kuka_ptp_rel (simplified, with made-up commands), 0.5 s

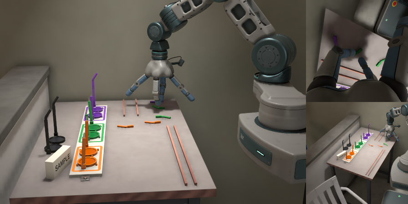R joints 106 -59 34 96 0 50 -108, 302 -464 37, 0 0 -100, 48 88 0, 18, tips 0 -19 157, 124 0 138, 0 18 157, -124 0 138. Torso joints 546. Base. Camera 658 936 494, -22 -93 -31, -97 23 0

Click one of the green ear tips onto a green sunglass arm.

PTP_REL {A1 0.22, A2 -0.10, A3 1.68, A4 1.27, A5 -0.01, A6 -2.94, A7 -0.11}
GRIP(18.8)
SET_middle({middle_x 0.0, middle_y 1.6, middle_z 1.0})
